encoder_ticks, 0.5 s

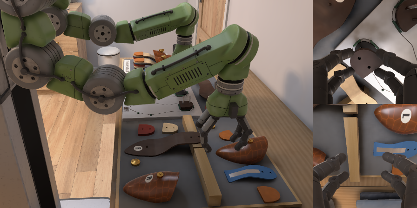R joints 8 -4 60 62 105 164 95, 513 -259 127, 0 0 -100, 100 3 0, 59, tips 19 -38 147, 18 37 147, -18 37 146, -18 -37 147. L joints 4 -22 85 42 49 -133 91, 488 228 92, 0 0 -100, -69 -72 0, 36, tips 19 25 147, 18 -26 146, -18 -26 146, -18 25 146. Torso joints 712. Base. Camera 300 -845 565, 7 87 -48, 100 -7 1
2141,2006,2733,2749,3247,3919,3135,59,19,-38,147,18,37,147,-18,37,146,-18,-37,147,2096,1799,3021,2521,2604,533,3086,36,19,25,147,18,-26,146,-18,-26,146,-18,25,146,712,0,0,2048

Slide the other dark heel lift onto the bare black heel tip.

2141,2006,2733,2749,3247,3919,3134,59,19,-38,147,18,37,147,-18,37,146,-18,-38,147,2097,1806,3003,2518,2595,547,3076,20,18,20,145,18,-21,145,-18,-19,145,-18,21,145,712,0,0,2048
